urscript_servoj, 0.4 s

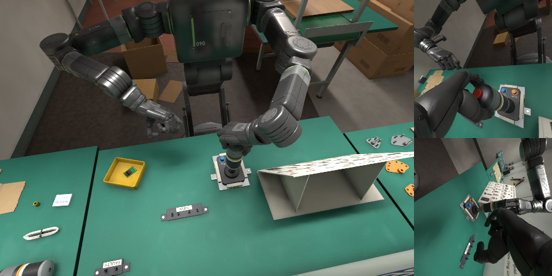R joints 77 72 -77 119 98 -48 -58, 436 -216 201, 47 1 -88, -1 100 1, 25, tips 16 20 106, 16 75 107, 7 44 74, -10 40 66, -21 39 59. L joints 89 2 -81 37 118 -101 -100, 518 1 206, 0 0 -100, 76 66 -1, 52, tips 16 -12 124, 24 -80 125, 6 -78 125, -10 -43 56, -22 -42 51. Torso joints 316. Base. Camera 854 -130 734, -59 7 -81, 16 99 -2
servoj([1.3509, 1.2487, -1.3401, 2.0762, 1.7081, -0.8337, -1.0079]) # right
rq_move(189) # right
set_thumb([0.016, 0.020, 0.106]) # right
set_index([0.016, 0.075, 0.107]) # right
set_middle([0.007, 0.044, 0.074]) # right
set_ring([-0.010, 0.040, 0.066]) # right
set_little([-0.021, 0.039, 0.059]) # right
servoj([1.5553, 0.0366, -1.4173, 0.6427, 2.0677, -1.7706, -1.7432]) # left
rq_move(117) # left
set_thumb([0.016, -0.012, 0.124]) # left
set_index([0.024, -0.080, 0.125]) # left
set_middle([0.006, -0.078, 0.125]) # left
set_ring([-0.010, -0.043, 0.056]) # left
set_little([-0.022, -0.042, 0.051]) # left
set_torso([0.316])
set_base([0.000, 0.000, 0.0000])

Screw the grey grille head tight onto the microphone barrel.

servoj([1.3514, 1.2484, -1.3401, 2.0770, 1.7078, -0.8339, -1.0069]) # right
set_thumb([0.016, 0.019, 0.106]) # right
set_index([0.017, 0.075, 0.107]) # right
set_little([-0.021, 0.040, 0.058]) # right
servoj([1.5591, 0.0097, -1.4193, 0.5904, 2.0617, -1.8079, -1.7862]) # left
rq_move(96) # left
set_thumb([0.015, -0.007, 0.124]) # left
set_index([0.024, -0.085, 0.125]) # left
set_middle([0.006, -0.084, 0.125]) # left
set_ring([-0.010, -0.042, 0.057]) # left
set_little([-0.022, -0.041, 0.052]) # left
set_base([0.000, 0.000, -0.0004])
